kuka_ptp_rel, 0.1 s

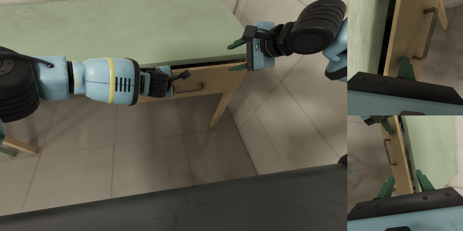R joints 115 65 -78 117 67 -57 -40, 592 -259 885, 62 29 -73, 76 1 65, 58. L joints 124 4 -119 78 37 -42 15, 669 -62 733, 69 -30 -65, -69 -1 -73, 0. Torso joints 295. Base. Head -8 58. Camera 215 -9 1181, 52 -7 -85, -14 -99 0

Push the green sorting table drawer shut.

L: PTP_REL {A1 -0.05, A2 -0.15, A3 0.01, A4 -0.59, A5 0.31, A6 0.34, A7 -0.39}
